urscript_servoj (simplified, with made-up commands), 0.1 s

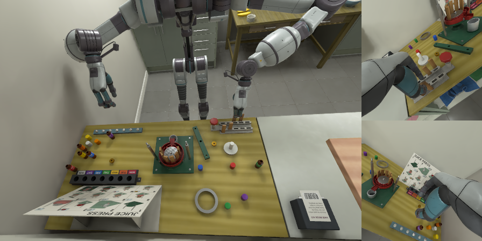R joints 40 68 -16 131 60 -89 43, 539 -351 359, 3 0 -100, 100 0 3, 41, tips 21 27 153, 34 89 154, 9 88 155. L joints 94 73 -118 135 27 -54 78, 476 263 101, 0 0 -100, -99 14 0, 7, tips 21 -38 153, 23 -78 155, 8 -54 93. Torso joints 569. Base. Camera 1045 54 899, -55 -12 -82, -2 99 -13
right: servoj([0.6996, 1.1915, -0.2807, 2.2829, 1.0481, -1.5560, 0.7551])
right: rq_move(168)
right: set_thumb([0.021, 0.027, 0.153])
right: set_index([0.034, 0.089, 0.154])
right: set_middle([0.009, 0.088, 0.155])
left: servoj([1.6321, 1.2754, -2.0672, 2.3519, 0.4712, -0.9503, 1.3573])
left: rq_move(239)
left: set_thumb([0.021, -0.038, 0.153])
left: set_index([0.023, -0.078, 0.155])
left: set_middle([0.008, -0.054, 0.093])
set_torso([0.569])
set_base([0.000, 0.000, 0.0000])

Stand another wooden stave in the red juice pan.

right: set_thumb([0.021, 0.028, 0.153])
right: set_index([0.033, 0.089, 0.155])
right: set_middle([0.009, 0.089, 0.155])
left: servoj([1.6030, 1.2682, -2.0683, 2.3374, 0.4369, -0.9389, 1.3760])
left: set_middle([0.009, -0.054, 0.092])
set_base([0.000, 0.000, 0.0001])
